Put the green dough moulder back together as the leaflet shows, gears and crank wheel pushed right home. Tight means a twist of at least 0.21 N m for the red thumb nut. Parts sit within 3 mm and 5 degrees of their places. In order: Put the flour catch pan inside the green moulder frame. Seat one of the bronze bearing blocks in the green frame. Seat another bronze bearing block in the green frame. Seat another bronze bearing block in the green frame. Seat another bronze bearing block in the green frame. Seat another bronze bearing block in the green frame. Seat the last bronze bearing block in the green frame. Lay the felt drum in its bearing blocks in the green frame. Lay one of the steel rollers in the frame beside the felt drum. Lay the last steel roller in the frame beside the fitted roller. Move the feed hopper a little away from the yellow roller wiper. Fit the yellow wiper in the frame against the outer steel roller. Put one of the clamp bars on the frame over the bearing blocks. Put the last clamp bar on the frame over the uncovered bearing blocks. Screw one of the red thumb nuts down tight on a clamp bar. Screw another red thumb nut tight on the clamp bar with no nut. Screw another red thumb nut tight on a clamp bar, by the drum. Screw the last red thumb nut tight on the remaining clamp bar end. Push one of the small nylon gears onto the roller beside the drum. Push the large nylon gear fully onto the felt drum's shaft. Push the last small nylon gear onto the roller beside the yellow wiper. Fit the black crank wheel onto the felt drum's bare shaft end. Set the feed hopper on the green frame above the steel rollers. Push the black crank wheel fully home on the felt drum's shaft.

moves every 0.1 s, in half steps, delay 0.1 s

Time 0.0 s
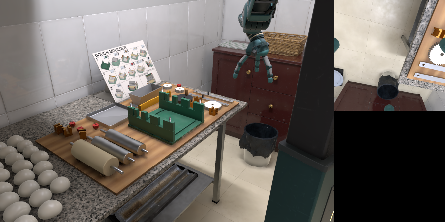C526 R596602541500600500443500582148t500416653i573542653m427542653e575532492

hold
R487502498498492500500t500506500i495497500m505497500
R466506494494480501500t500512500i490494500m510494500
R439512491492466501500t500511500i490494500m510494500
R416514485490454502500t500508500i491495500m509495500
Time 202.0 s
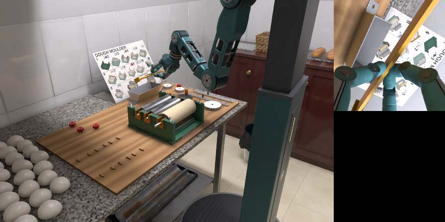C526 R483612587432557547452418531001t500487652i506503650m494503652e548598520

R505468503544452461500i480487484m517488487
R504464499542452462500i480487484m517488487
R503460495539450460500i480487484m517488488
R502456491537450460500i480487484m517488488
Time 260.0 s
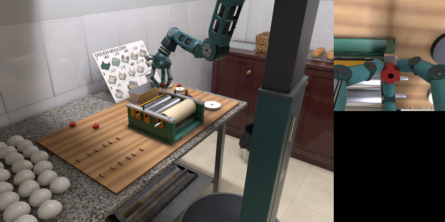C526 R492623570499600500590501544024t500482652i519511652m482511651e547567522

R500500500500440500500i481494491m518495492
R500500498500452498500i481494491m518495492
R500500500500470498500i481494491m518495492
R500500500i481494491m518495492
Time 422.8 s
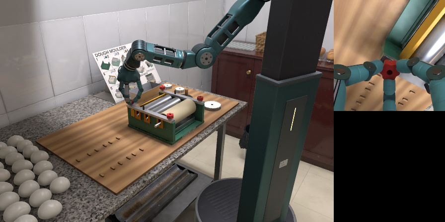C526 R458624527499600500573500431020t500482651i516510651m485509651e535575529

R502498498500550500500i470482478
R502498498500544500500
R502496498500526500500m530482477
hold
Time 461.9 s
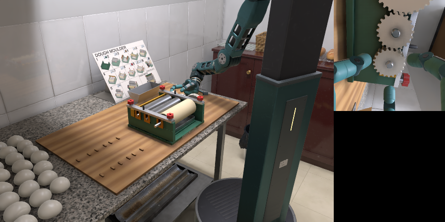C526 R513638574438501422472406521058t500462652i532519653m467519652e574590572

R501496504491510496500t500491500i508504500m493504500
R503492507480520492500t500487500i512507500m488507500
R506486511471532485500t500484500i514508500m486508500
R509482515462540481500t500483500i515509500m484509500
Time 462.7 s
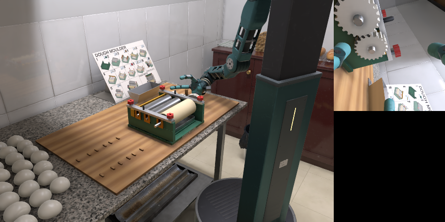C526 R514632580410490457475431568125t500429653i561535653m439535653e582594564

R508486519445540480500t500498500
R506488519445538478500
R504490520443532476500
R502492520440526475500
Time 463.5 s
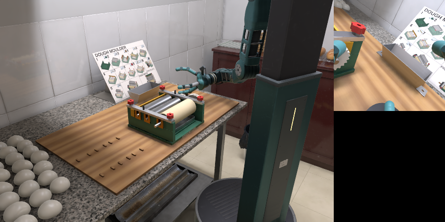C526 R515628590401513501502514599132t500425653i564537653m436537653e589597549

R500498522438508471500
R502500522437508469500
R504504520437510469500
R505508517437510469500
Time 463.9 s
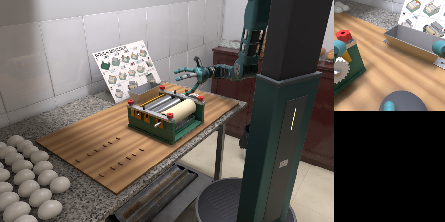C526 R516629595407536495518559579132t500425653i564537653m436537653e589597552

R505512515437510467500
R505512515439510467500
R507512515441510468500
R507514513445510470500
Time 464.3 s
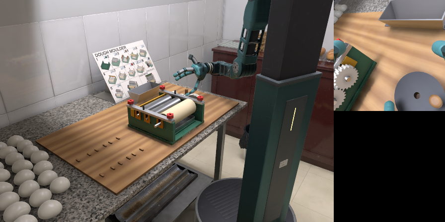C526 R517631598415551483537579549132t500425653i564537653m436537653e588596555

R506510509456510474500
R505508507468508482500
R503504504482504491500
hold
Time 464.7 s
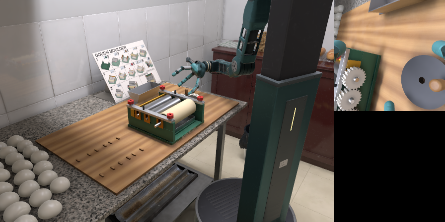C526 R518634600423557471553582521132t500425653i564537653m436537653e587596559

hold
hold
R500510500
R500520498500500498500
R500528500
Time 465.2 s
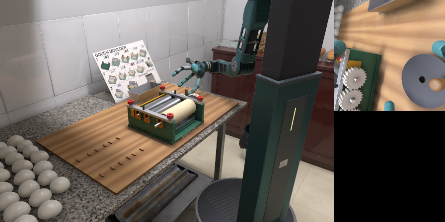C526 R518634600423557471553582521132t500425653i564537653m436537653e587596559

R500534500
R502536500
R502536500
R500532500
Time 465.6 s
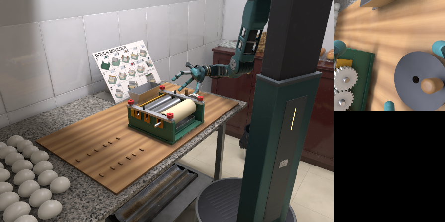C526 R518642599423557470553582521132t500425653i564537653m436537653e586595563

R500530500
R500522500
R500514500
R500508500
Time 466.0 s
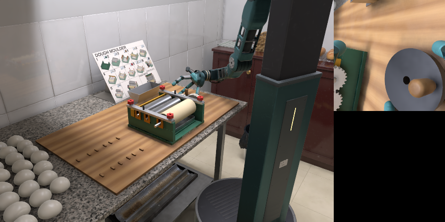C526 R518647599423557470553582521132t500425653i564537653m436537653e585594566

hold
hold
Rt500504500i499499500m502499500
Rt500510500i494497500m506496500
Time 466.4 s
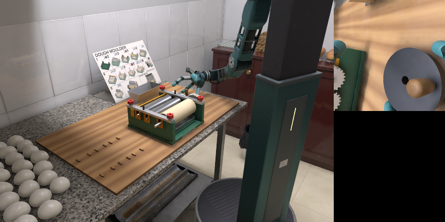C526 R519648599423557470553582521131t500425653i564537653m436537653e585594566

Rt500513500i491495500m510494500
Ri491495500m510494500
Rt500505500i491495500m510494500
Rt500503500i501501500m499501500
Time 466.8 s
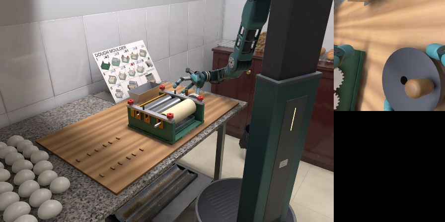C526 R518648599424557470554582521111t500438653i556532653m444532653e585594566

Rt500504500
Rt500506500
Rt500501500i490494500m511494500
Rt500511499i475485498m526485498
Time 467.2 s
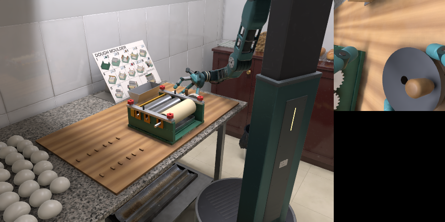C526 R518648599424557470554582521109t500443653i557533653m443533653e585594566

Rt500523497i461478493m539477493
Rt500525496i458476491m542476490
Rt500513498i460477492m540477492
Rt500482503i491495500m507496500
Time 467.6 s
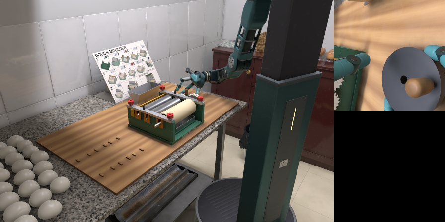C526 R518648599424557470554582521087t500467649i554531653m447530652e585594566

Ri490494500m509495500
Ri488493500m510494500
Ri486492500m513493500
Ri485491499m514492499
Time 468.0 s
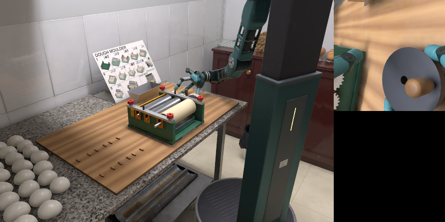C526 R518648599424557470554582521102t500448653i554531652m446531652e585594566

R500496500i483490498m516491499
R500486500502500500500i482490498m517490499
R497472496502498498500i481489498m519489499
R490452488504490487500i480488499m520488499
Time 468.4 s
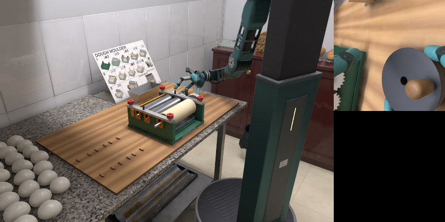C526 R518647600424558471554582521102t500447653i554531652m446531652e585594565

R479436477506484478500i479488498m522487498
R471424463512478465500i477487498m523487498
R462418450516472456500i476486498m525486498
R458414439521472451500i475485498m526485498
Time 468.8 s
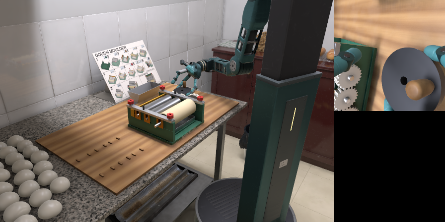C526 R514633593442574466565567534101t500447653i553531652m446531652e584596558

R459414433523476449500i474485497m527484497
R461420424525482450500i472484497m528484496
R462428420526484454500i471483497m530483496
R461442412527488458500i470483497m531482496
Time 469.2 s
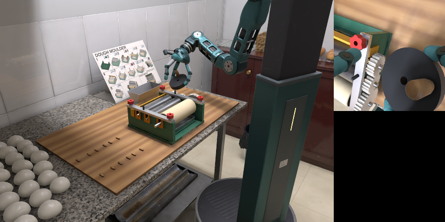C526 R507619581475593473576537553101t500447653i553531652m446531652e576594559

R458454406527490462500i468482496m532481495
R457470400528492466500i467481496m533481495
R456482396527494472500i466480495m535480495
R456492394526494477500i465480494m536479494
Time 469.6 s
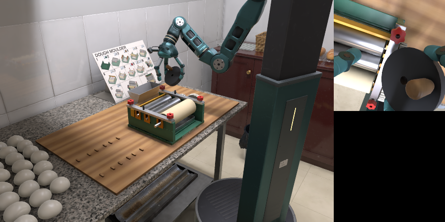C526 R499609562504600492577501563101t500447653i553531652m446531652e560590556

R456498394525494481500i464479494m537479494
R458500394526494485500i463478493m538478493
R459502394526496487500i461478492m539477492
R463504393526496489500i460477492m540477492
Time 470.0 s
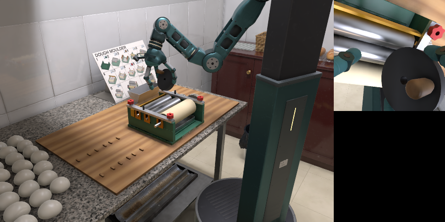C526 R489609537521597515573474564101t500447653i553531652m447531652e544583539

R465504393527494493500i459476491m541476491
R467502392528494497500i458476491m542476491
R471502389528494499500
R475502391529494501500
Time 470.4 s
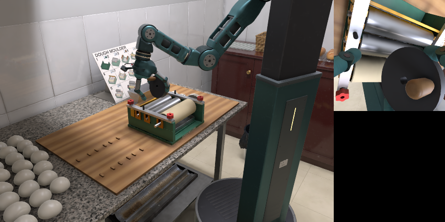C526 R482610515526590535569457559101t500447653i553531652m447531652e536574521

R479500390529492505500
R483500391528490507500
R487500399524490510500
R493498418518492509500
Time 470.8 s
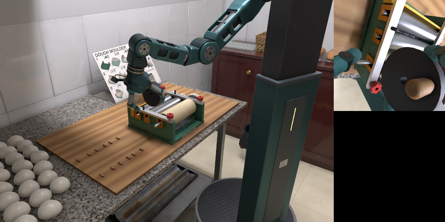C526 R477610492521581555566447552101t500447653i553531652m447531652e532560502

R495498440512492508500
R498498470505494505500
hold
R500500500
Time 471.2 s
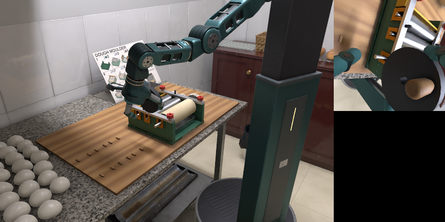C526 R476609481515576563567445551101t500447653i553531652m447531652e531552495

R500500500500500500500
R500498500
hold
hold
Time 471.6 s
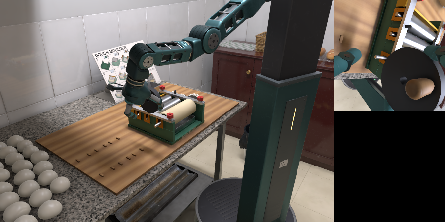C526 R476610481515577563567446551101t500447653i553531652m447531652e532552495

hold
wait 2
R500504500
R500514500e500512500
R500526500e500530500
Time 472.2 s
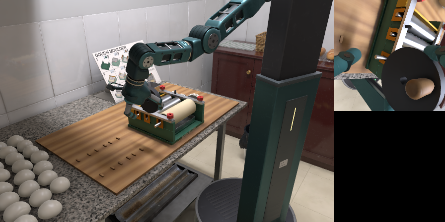C526 R476610481515577563567446551101t500447653i553531652m447531652e532552495

R502540502e500542500
R500550500e500538498
R500550500e498538498
R500542500e500540498
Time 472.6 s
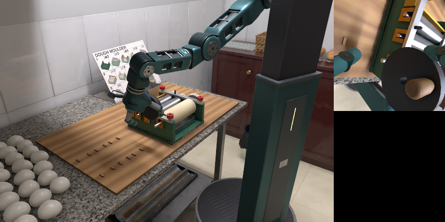C526 R476620481515577563567446551101t500447653i553531652m447531652e531561495

R500542500e500542500
R502542500e500542500
R502540500e500542500
R500540500e500540500
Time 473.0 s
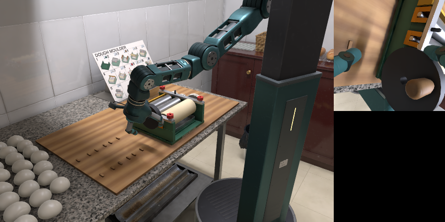C526 R476629481515577563567446551101t500447653i553531652m447531652e532571495

R500538500e500540500
R500538500e500540500
R500538500e500540500
R502536500e500542500
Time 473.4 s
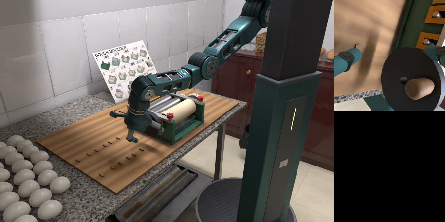C526 R476637481515577562567446551101t500447653i553531652m447531652e531577495

R500524500e500540500
hold
hold
hold
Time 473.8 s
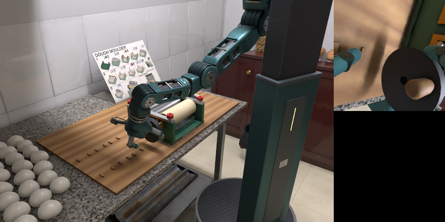C526 R476642481515577563567446551101t500447653i553531652m447531652e532585495

hold
hold
hold
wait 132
R502498502
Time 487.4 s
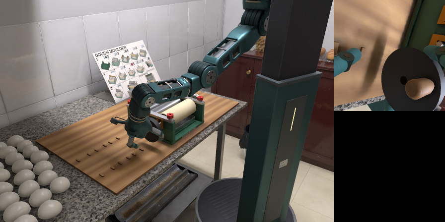C526 R476642481515577563567446551101t500447653i553531652m447531652e531585495

R505496505500502500500
R507494507502502500500
R508494509
R507494507502502498500
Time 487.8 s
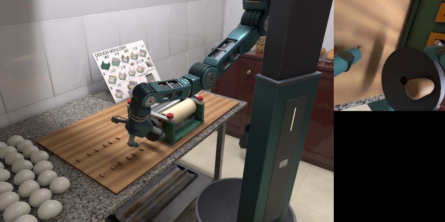C526 R477642482515576563567445550101t500447653i553531652m447531652e533587496

R506496509
R506496509
R508498509
R508498509
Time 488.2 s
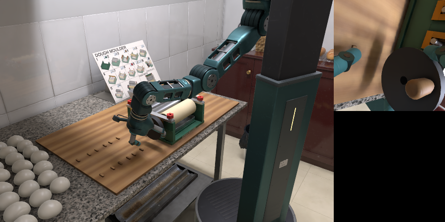C526 R478641484516576563567445550101t500447653i553531652m447531652e533589497

R508500509
R508500509
R508498509
R508500509
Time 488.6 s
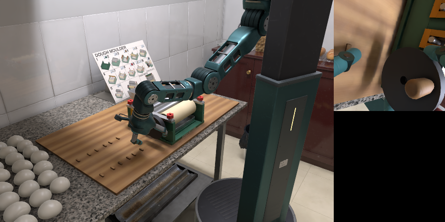C526 R480641486516576563567445549101t500447653i553531652m447531652e534592498

R508500509
R508498509
R508498509
R508500509
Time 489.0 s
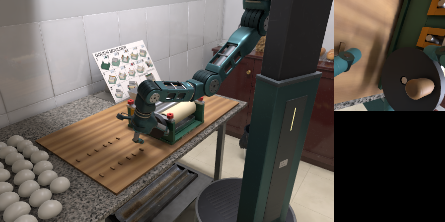C526 R482641488516576563567445549101t500447653i553531652m447531652e536596500

R506500509
R508498509
R508500509
R506500509
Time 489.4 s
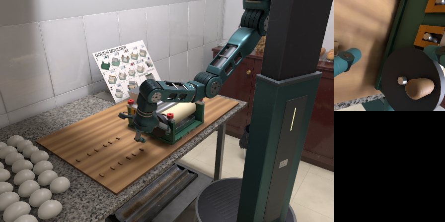C526 R483641489516576563567445550101t500447653i553531652m447531652e538598501

R505498507
R503500504
R500500500
hold
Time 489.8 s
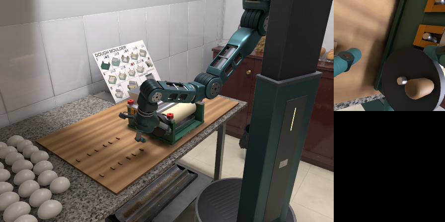C526 R483641490517576563567444549101t500447653i553531652m447531652e538598501

hold
hold
hold
hold
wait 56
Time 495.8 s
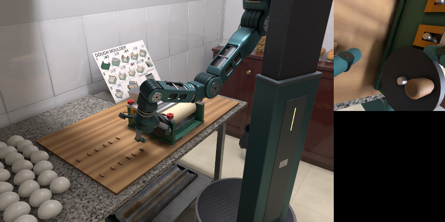C526 R483641490517576563567444549101t500447653i553531652m447531652e538598501

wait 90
Rt500491500i465480495m536479495
Rt500485500i469482498m531482498
Rt500482499i474485501m526485501
Ri476486501m524486501
Ri478487501m523487501
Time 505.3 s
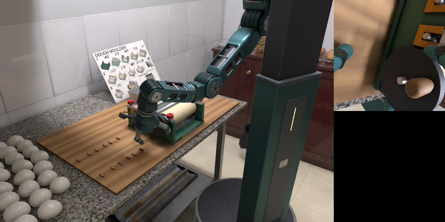C526 R483641489516576563567445549111t500432653i553531653m446531653e537598501

Ri480488501m521488501
Ri482489501m519489501
Ri483490501m517490501
Ri485492501m515491501
Ri487493501m513492501
Ri489494500m511493501
Ri491495500m510494501
Ri493496500m508495500
Ri494497500m506496500
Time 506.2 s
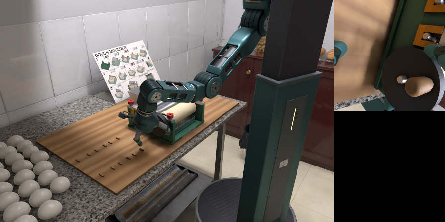C526 R483641489517576563567444549117t500427652i555532654m445532654e537597501

Ri496498500m504498500
Ri498499500m503499500
Ri499500500m501499500
Ri501500500m499500500
Ri502501500m498501500
R500500502i503502499m497502499
Ri505503499m496502499
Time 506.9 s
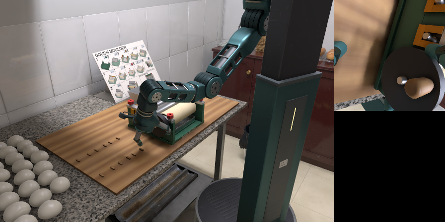C526 R483641489517576563567444549118t500427652i556532654m444532654e537598501

Ri506504499m495503499
Ri508504499m495503499
Ri509505498
Ri509505498
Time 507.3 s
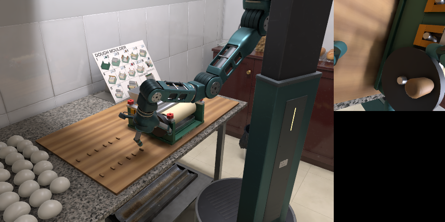C526 R483641489517576563567444549123t500427652i557533654m439535653e538598501

Ri510506497
Ri510506497
Ri511506497
R498498500i512507497
R493498495i512507497
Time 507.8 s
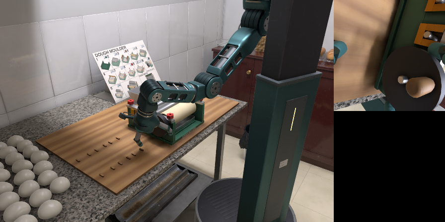C526 R483641489517576563567444549126t500427652i559534653m437536653e538598501

R486498488i512507497
R482500479i499499500
R481500475i494497502
R483500477i494496502
